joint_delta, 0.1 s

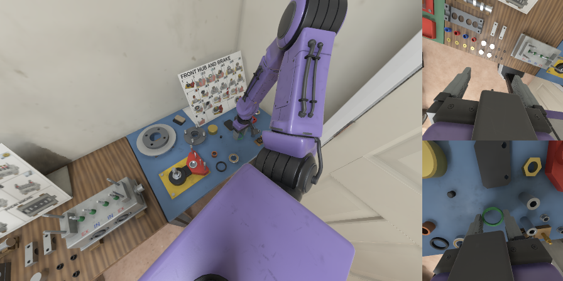R joints 150 35 -36 121 -22 -18 -8, 306 -486 33, 0 0 -100, -17 -99 0, 47. L joints 167 -7 -37 99 40 -89 -13, 420 428 379, 0 0 -100, 0 -100 0, 94. Torso joints 756. Base. Head -46 56. Camera 100 -52 659, 39 -40 -83, -72 -70 0

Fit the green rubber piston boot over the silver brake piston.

R523410547577535504552490 L499501500499500500500500 B500500500 E501500
